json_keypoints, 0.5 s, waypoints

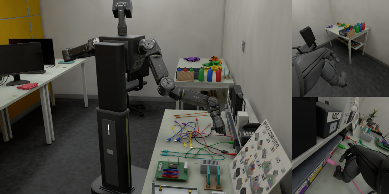R -31 -749 35, 15 -33 -93, -92 -40 -1, 6, tips 15 25 90, 15 50 91, 6 38 53, -9 36 47, -19 35 43. L 423 299 262, 4 -50 -87, -100 -9 0, 20, tips 14 -17 91, 14 -62 91, 5 -36 62, -8 -34 55, -18 -33 50. Base. Camera -1662 -1147 812, 83 47 -31, 49 -87 -2
{"right": {"points": [-49.9, -709.9, 146.7, -19.5, -744.2, 35.0, -43.3, -754.7, 34.8], "thumb": [15.1, 25.2, 90.0], "index": [15.3, 50.1, 91.1], "middle": [5.6, 37.6, 52.9], "ring": [-8.9, 36.3, 47.0], "little": [-18.5, 35.1, 42.6]}, "left": {"points": [418.4, 358.9, 366.1, 403.4, 297.5, 262.2, 443.0, 301.0, 262.0], "thumb": [13.8, -16.6, 90.6], "index": [13.6, -61.7, 91.4], "middle": [5.3, -36.3, 62.0], "ring": [-8.3, -34.1, 55.4], "little": [-17.9, -32.6, 50.1]}, "base": [0.0, 0.0, 0.000]}

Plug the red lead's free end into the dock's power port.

{"right": {"points": [-31.1, -635.6, 173.6, 12.7, -653.8, 62.6, -3.2, -673.2, 62.4], "thumb": [15.2, 26.6, 89.9], "index": [15.3, 52.1, 91.1], "middle": [5.6, 36.5, 61.5], "ring": [-8.8, 34.4, 52.8], "little": [-18.1, 33.1, 46.2]}, "left": {"points": [417.5, 360.2, 366.2, 402.5, 298.7, 262.3, 442.1, 302.2, 262.1], "thumb": [13.9, -16.5, 90.5], "index": [13.5, -61.8, 91.7], "middle": [5.3, -36.7, 62.0], "ring": [-8.4, -34.3, 55.3], "little": [-17.3, -32.6, 49.4]}, "base": [0.0, 0.1, 0.000]}
